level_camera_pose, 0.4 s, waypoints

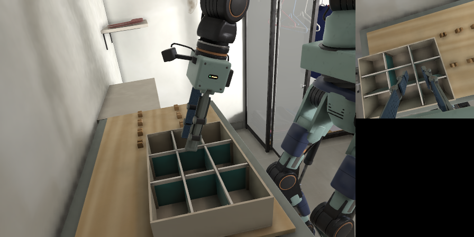R -8 281 473, -32 94 -4, -14 0 99, 44. Base. Camera 1213, -6 44 89, 99 13 0
R498570368468594496486500599044 B500500500

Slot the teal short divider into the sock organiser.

R509553374468595496486500599044
